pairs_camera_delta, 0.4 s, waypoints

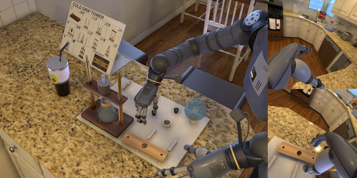R 63 111 1242, 8 80 59, -65 50 -58, 63, tips 15 8 124, 23 86 125, 6 86 125, -10 40 66, -22 39 60. L 106 187 779, -63 8 78, 66 -48 58, 96, tips 15 12 123, 21 -106 124, 4 -106 125, -13 -107 122, -28 -104 102. Base. Camera 1110, 0 -73 -69

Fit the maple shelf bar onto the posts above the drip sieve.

R: position x=-9 y=+115 z=+41 rotation rx=+6.8 ry=-8.4 rz=-1.5 grip=+1 thumb thumb_x=+0 thumb_y=+0 thumb_z=+0 index index_x=+0 index_y=+0 index_z=+0 middle middle_x=+0 middle_y=+1 middle_z=+0 ring ring_x=+0 ring_y=+0 ring_z=+0 little little_x=+0 little_y=+0 little_z=+0 | L: position x=+0 y=+0 z=+0 | base forward=+0 left=+0 turn_left=+0.0
